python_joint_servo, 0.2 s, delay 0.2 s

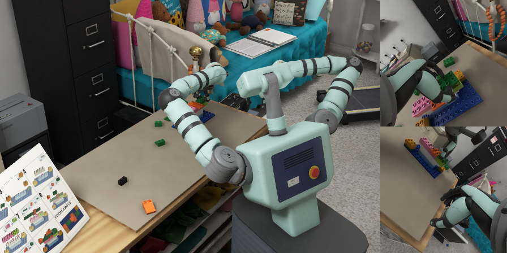R joints 153 95 -105 137 113 -73 74, 463 -180 95, 0 0 -100, 93 37 0, 50, tips 13 8 104, 20 71 106, 5 70 105. L joints 134 41 -87 89 110 -102 135, 624 -5 91, 7 -15 -99, -92 -39 0, 17, tips 16 -19 92, 16 -57 92, 5 -38 52. Torso joints 85. Base. Camera -897 1015 1092, 72 -46 -53, -54 -84 -1
right.servo_j([2.664, 1.655, -1.827, 2.388, 1.980, -1.282, 1.293])
right.gripper.move(0.050)
right.move_thumb(0.013, 0.008, 0.104)
right.move_index(0.020, 0.071, 0.106)
right.move_middle(0.005, 0.070, 0.105)
left.servo_j([2.339, 0.724, -1.524, 1.558, 1.913, -1.774, 2.364])
left.gripper.move(0.017)
left.move_thumb(0.016, -0.019, 0.092)
left.move_index(0.016, -0.057, 0.092)
left.move_middle(0.005, -0.038, 0.052)
torso.move(0.085)
base.move(0.000, 0.000, 0.000)

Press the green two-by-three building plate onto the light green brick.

right.servo_j([2.663, 1.653, -1.827, 2.386, 1.979, -1.282, 1.292])
right.move_thumb(0.012, 0.008, 0.104)
right.move_index(0.019, 0.071, 0.105)
right.move_middle(0.005, 0.071, 0.105)
left.servo_j([2.323, 0.730, -1.524, 1.569, 1.898, -1.760, 2.367])
left.gripper.move(0.001)
left.move_thumb(0.018, -0.034, 0.085)
left.move_index(0.018, -0.042, 0.083)
left.move_middle(0.005, -0.038, 0.053)
